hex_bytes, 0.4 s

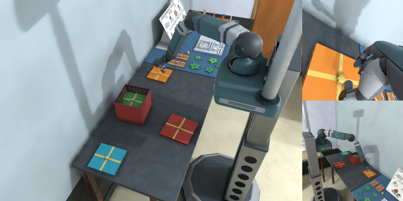R 12 1166 1457, 4 100 8, -63 -4 78, 22, tips 17 21 106, 16 73 108, 7 43 74. Base. Camera 1213, -3 71 70, 100 4 0

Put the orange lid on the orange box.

8017F486C80C7EE800D2D80E8427FA80D7BF801800800800800800800
